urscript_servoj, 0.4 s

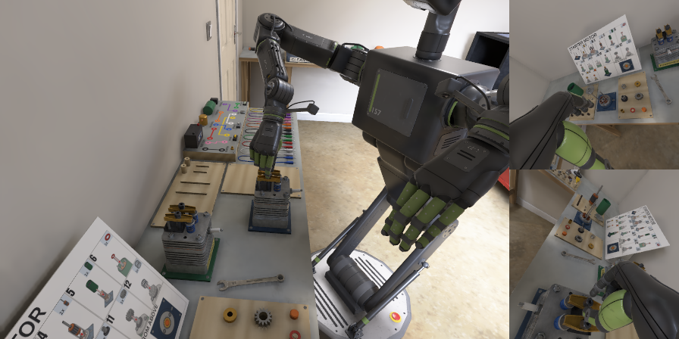R joints 114 40 -122 120 68 -36 47, 439 -67 181, 1 1 -100, 70 72 1, 9, tips 15 30 124, 15 64 126, 6 43 73, -10 40 65, -22 40 58. L joints 54 71 -15 123 76 -102 37, 405 344 339, 0 0 -100, -100 0 0, 96, tips 15 12 123, 21 -106 124, 4 -106 125, -13 -107 122, -28 -104 102. Torso joints 446. Base. Camera 780 530 652, -36 -74 -56, -90 43 2
servoj([1.9830, 0.6913, -2.1357, 2.0978, 1.1948, -0.6309, 0.8216]) # right
rq_move(232) # right
set_thumb([0.015, 0.030, 0.124]) # right
set_index([0.015, 0.064, 0.126]) # right
set_middle([0.006, 0.043, 0.073]) # right
set_ring([-0.010, 0.040, 0.065]) # right
set_little([-0.022, 0.040, 0.058]) # right
servoj([0.9397, 1.2359, -0.2684, 2.1519, 1.3232, -1.7778, 0.6506]) # left
rq_move(0) # left
set_thumb([0.015, 0.012, 0.123]) # left
set_index([0.021, -0.106, 0.124]) # left
set_middle([0.004, -0.106, 0.125]) # left
set_ring([-0.013, -0.107, 0.122]) # left
set_little([-0.028, -0.104, 0.102]) # left
set_torso([0.446])
set_base([0.000, 0.000, 0.0000])

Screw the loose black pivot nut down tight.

servoj([1.8678, 0.7371, -2.0087, 1.9346, 1.7941, -0.6213, -0.1577]) # right
set_thumb([0.015, 0.029, 0.124]) # right
set_index([0.015, 0.064, 0.125]) # right
set_middle([0.006, 0.043, 0.074]) # right
set_ring([-0.010, 0.040, 0.066]) # right
set_little([-0.021, 0.040, 0.059]) # right
servoj([0.9477, 1.2324, -0.2710, 2.1502, 1.3232, -1.7841, 0.6507]) # left
set_torso([0.444])
